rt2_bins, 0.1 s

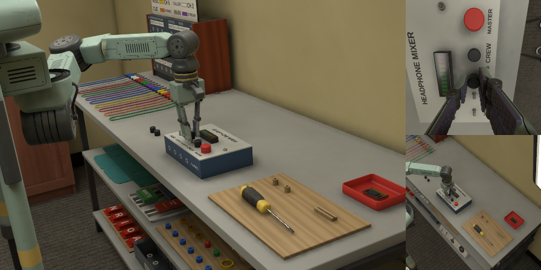R 611 39 93, 0 0 -100, -100 6 0, 18. Base. Camera -8 -1182 576, 44 83 -34, 86 -50 -8

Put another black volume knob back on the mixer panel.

0 128 128 127 128 128 128 234 128 128 128
